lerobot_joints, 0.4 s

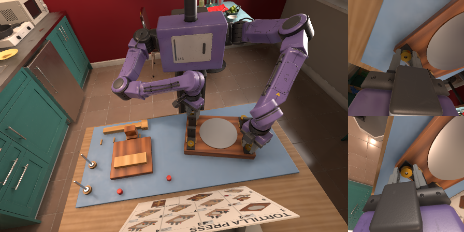R joints 68 23 107 110 25 132 80, 403 -13 72, 0 0 -100, 72 70 0, 38. L joints 117 28 44 79 -36 -78 1, 590 208 74, 0 0 -100, -83 -57 0, 29. Torso joints 767. Base. Camera 950 -41 709, -65 -8 -76, -1 100 -9
{"right_j1.pos": 68.0, "right_j2.pos": 22.7, "right_j3.pos": 107.2, "right_j4.pos": 110.2, "right_j5.pos": 25.5, "right_j6.pos": 131.7, "right_j7.pos": 79.9, "right_grip.pos": 40, "left_j1.pos": 117.1, "left_j2.pos": 27.9, "left_j3.pos": 44.1, "left_j4.pos": 79.0, "left_j5.pos": -35.7, "left_j6.pos": -77.6, "left_j7.pos": 0.5, "left_grip.pos": 30, "t1.pos": 767.2, "forward.pos": 0.0, "left.pos": 0.0, "turn_left.pos": 0.0}

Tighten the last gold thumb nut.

{"right_j1.pos": 76.6, "right_j2.pos": 24.8, "right_j3.pos": 99.0, "right_j4.pos": 110.3, "right_j5.pos": 39.3, "right_j6.pos": 119.9, "right_j7.pos": 30.7, "right_grip.pos": 40, "left_j1.pos": 110.3, "left_j2.pos": 32.7, "left_j3.pos": 55.6, "left_j4.pos": 78.9, "left_j5.pos": -43.0, "left_j6.pos": -85.0, "left_j7.pos": -50.7, "left_grip.pos": 0, "t1.pos": 768.1, "forward.pos": 0.0, "left.pos": 0.0, "turn_left.pos": 0.0}
